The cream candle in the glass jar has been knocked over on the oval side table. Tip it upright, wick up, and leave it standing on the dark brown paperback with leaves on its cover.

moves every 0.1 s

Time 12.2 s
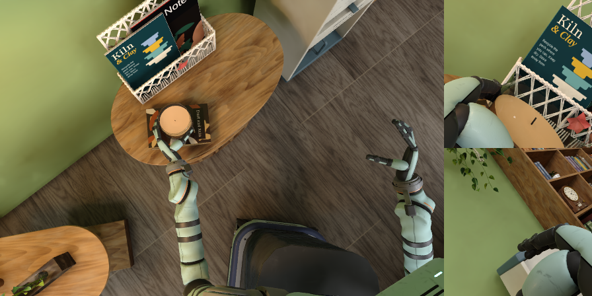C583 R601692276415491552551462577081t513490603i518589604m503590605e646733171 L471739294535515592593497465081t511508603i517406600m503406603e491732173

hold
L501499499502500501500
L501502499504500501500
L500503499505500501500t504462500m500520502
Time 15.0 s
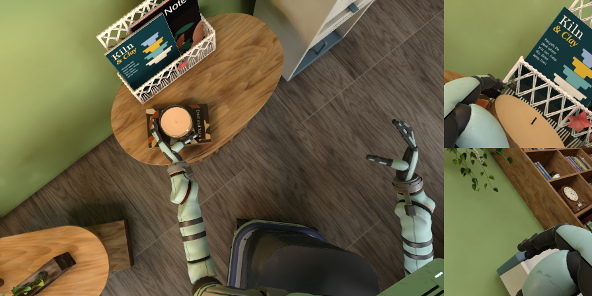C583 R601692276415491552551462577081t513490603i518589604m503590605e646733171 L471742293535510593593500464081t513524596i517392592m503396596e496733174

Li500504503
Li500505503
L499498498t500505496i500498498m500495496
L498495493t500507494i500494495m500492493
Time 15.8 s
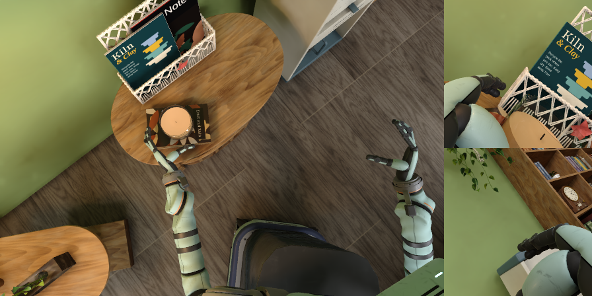C583 R601692276415491552551462577081t513490603i518589604m503590605e646733171 L468738286535510593593500465081t513530590i517390590m503390591e492730165

L489473471
L490472474
L492474479
L495479485
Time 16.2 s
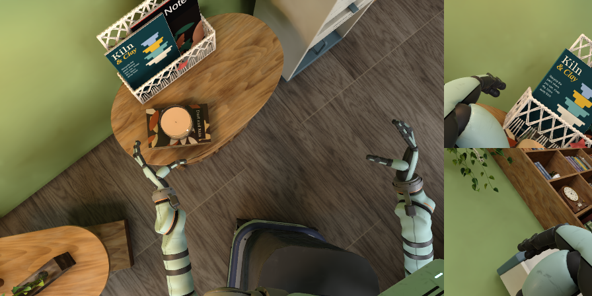C583 R601692276415491552551462577081t513490603i518589604m503590605e646733171 L463726273535510593593500464081t513531589i517390590m503390591e486724153

L497485491
L498492496
hold
hold
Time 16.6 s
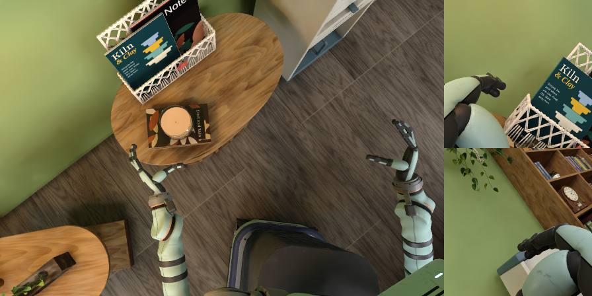C583 R601692276415491552551462577081t513490603i518589604m503590605e646733171 L462722271535510593593500464081t513531589i517390590m503390591e484722150

L501498499
hold
hold
hold
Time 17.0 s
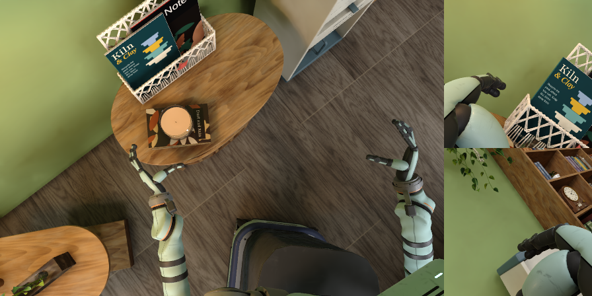C583 R601692276415491552551462577081t513490603i518589604m503590605e646733171 L462722271535510593593500464081t513531589i517390590m503390591e484722150

hold
hold
hold
hold
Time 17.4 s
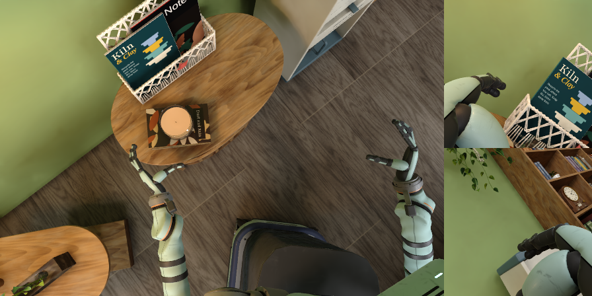C583 R601692276415491552551462577081t513490603i518589604m503590605e646733171 L462722271535510593593500464081t513531589i517390590m503390591e484722150

hold
hold
hold
hold
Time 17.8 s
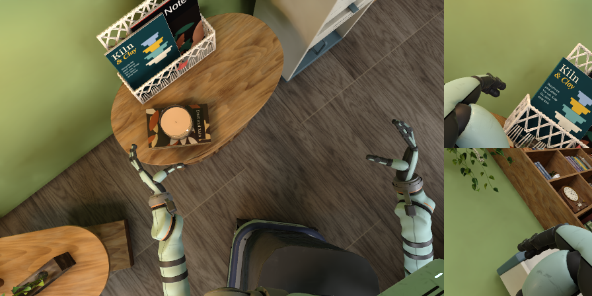C583 R601692276415491552551462577081t513490603i518589604m503590605e646733171 L462722271535510593593500464081t513531589i517390590m503390591e484722150

done
